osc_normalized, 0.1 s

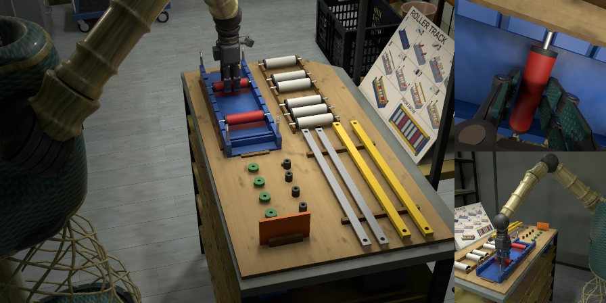R 706 126 55, -1 0 -100, -26 -96 0, 38. Base. Camera 11 -1339 989, 33 73 -60, 89 -45 -5

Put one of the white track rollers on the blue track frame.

[-0.001, 0.002, 0.009, 0.000, 0.000, 0.000, 0.18, 0.000, 0.000, 0.000]
